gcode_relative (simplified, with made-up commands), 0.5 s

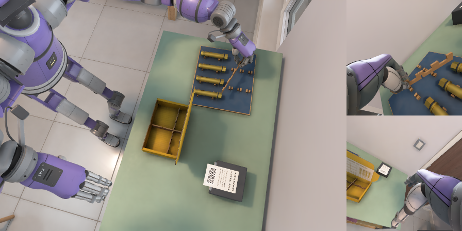R 436 -284 376, 0 0 -100, 100 0 0, 96, tips 15 -12 123, 21 106 124, 4 106 125, -13 107 122. L 681 336 89, 12 -2 -99, -98 18 -13, 0, tips 15 -38 124, 24 -53 125, 6 -53 125, -10 -41 57. Base. Camera 652 -227 912, -15 28 -95, 91 40 -3

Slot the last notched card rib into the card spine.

T2 G91 G1 X-71.7 Y-50.2 Z8.8 A0.0 B-0.7 C-16.7 S0.0
T2 M100 (ring) -0.1 -2.1 -2.2
